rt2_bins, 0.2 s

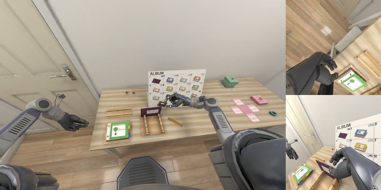R 429 -208 160, -14 85 -51, 96 25 14, 10, tips 15 36 123, 24 62 125, 6 61 124, -10 40 65, -21 39 59. L 393 314 99, -16 -86 -48, -2 -49 87, 12, tips 15 -33 124, 23 -61 125, 6 -60 125, -10 -40 66, -21 -39 60. Base. Camera 108 -9 676, 63 -8 -77, -13 -99 0

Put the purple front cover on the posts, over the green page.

0 131 108 116 143 143 107 255 129 136 126 127 125 127 127 124 127 128 128 126 128 128 126 128 128 128 128 128 128 222 128 128 128 128 128 128 128 128 128 128 128 128 128 128 128 128 128 128
